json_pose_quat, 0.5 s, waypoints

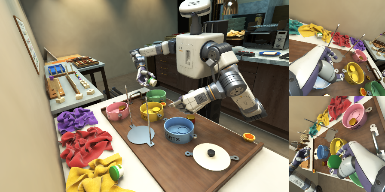R 435 79 169, -35 92 -15, 78 20 -59, 29, tips 15 16 124, 15 76 125, 6 44 64, -10 42 57, -21 41 52. L 446 368 165, 20 -85 -49, -95 -29 10, 34, tips 15 -13 124, 15 -80 125, 6 -44 74, -10 -40 66, -21 -39 59. Base. Camera 768 867 488, -31 -85 -43, -92 38 -10
{"right": {"position": [0.435, 0.079, 0.169], "rotation": [0.625, -0.605, -0.458, -0.182], "gripper": 0.029, "thumb": [0.015, 0.016, 0.124], "index": [0.015, 0.076, 0.125], "middle": [0.006, 0.044, 0.064], "ring": [-0.010, 0.042, 0.057], "little": [-0.021, 0.041, 0.052]}, "left": {"position": [0.446, 0.368, 0.165], "rotation": [0.336, 0.708, -0.494, 0.377], "gripper": 0.034, "thumb": [0.015, -0.013, 0.124], "index": [0.015, -0.080, 0.125], "middle": [0.006, -0.044, 0.074], "ring": [-0.010, -0.040, 0.066], "little": [-0.021, -0.039, 0.059]}, "base": [0.000, 0.000, 0.000]}

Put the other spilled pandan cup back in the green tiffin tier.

{"right": {"position": [0.431, 0.071, 0.158], "rotation": [0.510, -0.506, -0.679, -0.149], "gripper": 0.014, "thumb": [0.016, 0.023, 0.124], "index": [0.016, 0.069, 0.125], "middle": [0.006, 0.045, 0.065], "ring": [-0.011, 0.043, 0.057]}, "left": {"position": [0.485, 0.487, 0.141], "rotation": [0.170, 0.743, -0.540, 0.358], "index": [0.015, -0.081, 0.125], "middle": [0.006, -0.044, 0.073]}, "base": [0.000, -0.001, 0.000]}
